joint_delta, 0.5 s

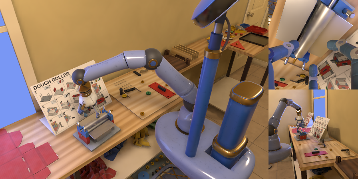R joints -52 37 4 72 -12 77 51, 402 401 150, 8 -17 -98, 99 12 6, 59, tips 0 -38 146, 32 19 146, -32 19 147. Torso joints 517. Base. Camera -396 796 909, 62 -53 -58, -66 -75 -1

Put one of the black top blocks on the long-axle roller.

R502495499492501514498498t500503500i498499500m502499500 B500500500
